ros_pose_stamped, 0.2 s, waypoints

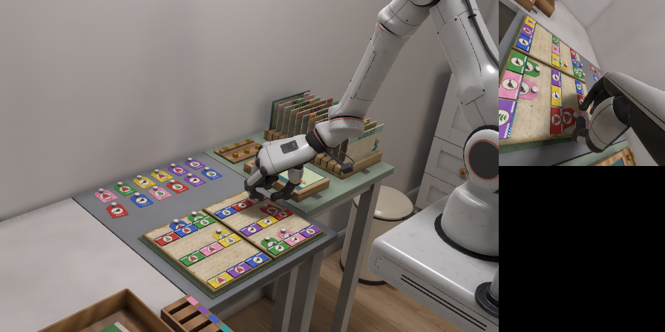R 584 37 33, 25 2 -97, 48 87 14, 5, tips 24 48 154, 25 87 157, 9 62 105, -14 57 94, -30 56 82. Base. Camera -253 1001 825, 60 -64 -48, -69 -72 9
pose: {position: {x: 0.5843, y: 0.0369, z: 0.0332}, orientation: {x: 0.254, y: 0.959, z: 0.043, w: 0.120}}
gripper: {position: 0.0052}
thumb: {thumb_x: 0.0243, thumb_y: 0.0476, thumb_z: 0.1543}
index: {index_x: 0.0252, index_y: 0.0866, index_z: 0.1569}
middle: {middle_x: 0.0087, middle_y: 0.0617, middle_z: 0.1049}
ring: {ring_x: -0.0139, ring_y: 0.0567, ring_z: 0.0936}
little: {little_x: -0.0303, little_y: 0.0560, little_z: 0.0818}
base: {forward: 0.0000, left: 0.0000, turn_left: 0.000}

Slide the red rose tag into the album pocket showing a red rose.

pose: {position: {x: 0.5802, y: 0.0431, z: 0.0235}, orientation: {x: 0.238, y: 0.965, z: 0.034, w: 0.103}}
gripper: {position: 0.0045}
thumb: {thumb_x: 0.0245, thumb_y: 0.0477, thumb_z: 0.1543}
index: {index_x: 0.0257, index_y: 0.0860, index_z: 0.1567}
middle: {middle_x: 0.0086, middle_y: 0.0619, middle_z: 0.1053}
ring: {ring_x: -0.0139, ring_y: 0.0567, ring_z: 0.0938}
little: {little_x: -0.0303, little_y: 0.0560, little_z: 0.0846}
base: {forward: -0.0001, left: 0.0002, turn_left: 0.000}
